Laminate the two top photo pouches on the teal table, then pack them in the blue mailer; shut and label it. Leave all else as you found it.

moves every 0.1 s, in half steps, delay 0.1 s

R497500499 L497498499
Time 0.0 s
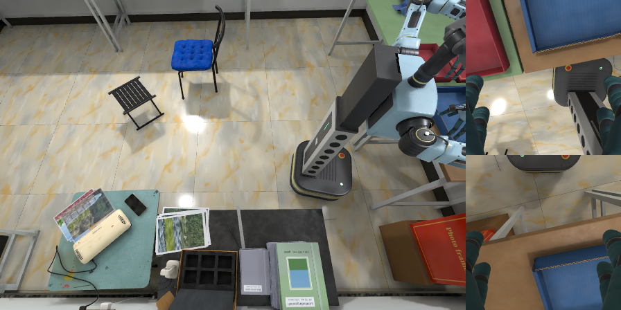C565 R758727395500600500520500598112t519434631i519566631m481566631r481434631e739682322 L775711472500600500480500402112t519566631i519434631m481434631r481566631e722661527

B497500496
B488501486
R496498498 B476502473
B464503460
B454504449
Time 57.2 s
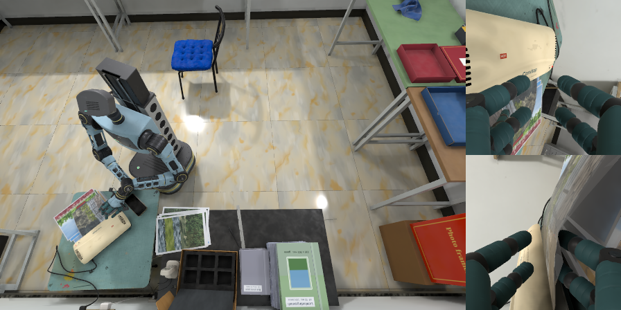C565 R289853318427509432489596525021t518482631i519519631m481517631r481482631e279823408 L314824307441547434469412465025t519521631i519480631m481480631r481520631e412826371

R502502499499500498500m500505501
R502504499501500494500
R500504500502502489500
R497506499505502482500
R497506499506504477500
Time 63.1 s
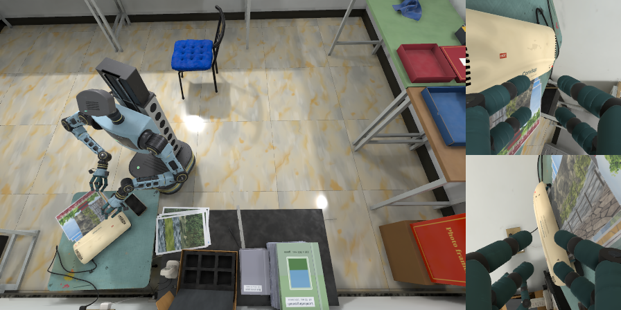C565 R276838351498519402512597519020t518482631i519518631m481518631r481482631e228793455 L314824307441547434469412465025t519521631i519480631m481480631r481520631e412826371

R472512526503454486500
R474516522506454484500
R474518519509454484500
R474520519509456484500
R473522518509456484500
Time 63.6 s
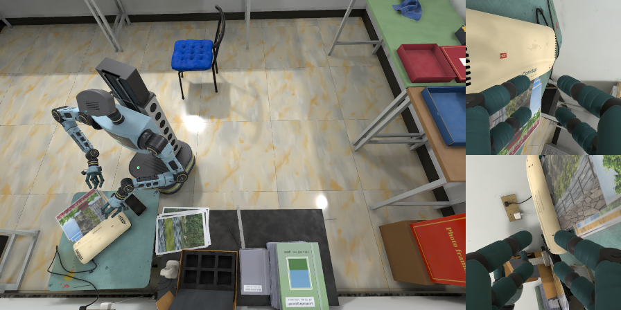C565 R271841356531520407515596525020t518482631i519518631m481518631r481482631e224781458 L314824307441547434469412465025t519521631i519480631m481480631r481520631e412826371

R476522518509456484500
R478522517509456484500
R481520518510456486500
R486516514508464487500
R491512511508472490500
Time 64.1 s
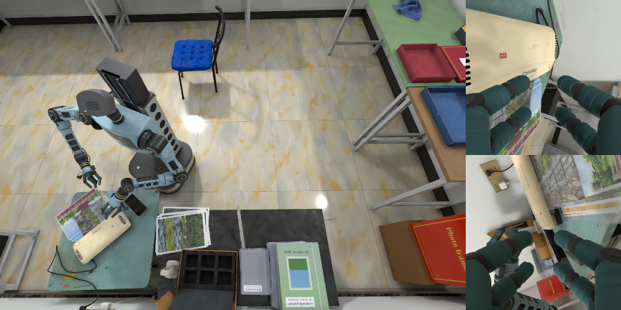C565 R267845360559519422516592535020t518482631i519518631m481518631r481482631e223780455 L314824307441547434469412465025t519521631i519480631m481480631r481520631e412826371

hold
hold
hold
hold
hold
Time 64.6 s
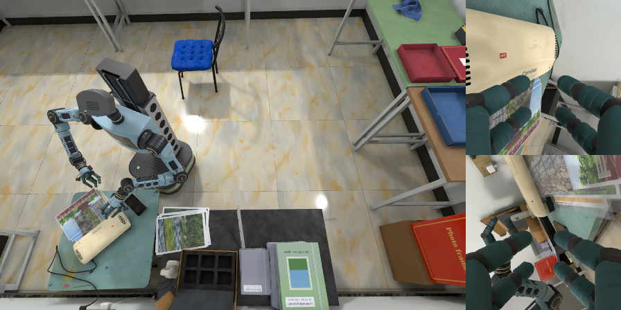C565 R266846361567519428516591539020t518482631i519518631m481518631r481482631e222781453 L314824307441547434469412465025t519521631i519480631m481480631r481520631e412826371

Rt500488500i500512500m500512500r500488500 L498502516t500502500i500497500m500497500r500503500
Rt500485500i500515500m500515500r500485500 L494506535498498501500
R501498502 L489514567497496502500m500498500
L485520594495496503500
L481524616496496505500
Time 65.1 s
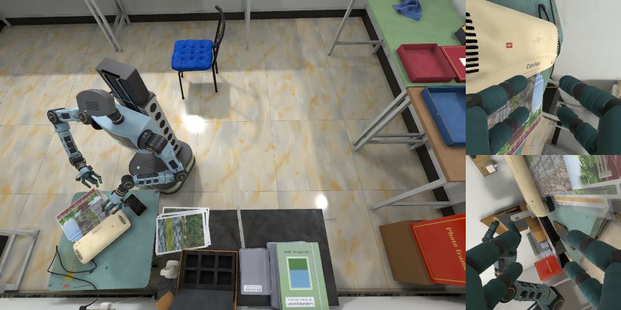C565 R266846361567519428516591539049t518467631i519532631m481532631r481468631e222781453 L313826316442545432470411466030t519523631i519477631m481477631r481523631e412828377

L479526627494496506500e494512603
L478530630494496506500
L476536631494498506500
L476546626494502506500
L475556622494506506500
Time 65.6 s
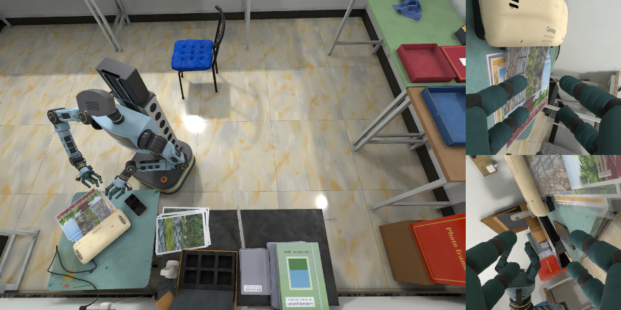C565 R266846361567519428516591539050t518467631i519533631m481533631r481467631e222781453 L308833342442541430474409469030t519523631i519477631m481477631r481523631e412829397

L475566618494510506500
L474572616494514506500
L475574610495514503500
L475570603495514503500
L481556584498512504500
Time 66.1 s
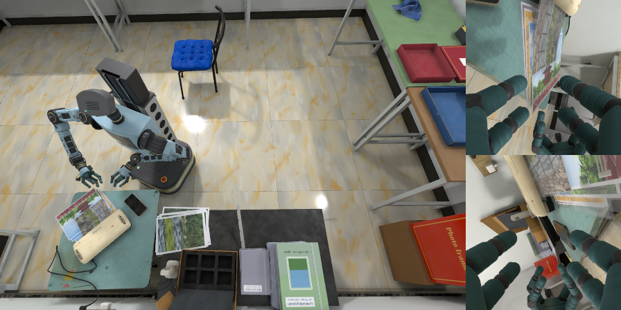C565 R266846361567519428516591539050t518467631i519533631m481533631r481467631e222781453 L302847365435536432475407474030t519523631i519477631m481477631r481523631e414826407

L486540562498510504500
L493524536
hold
hold
hold
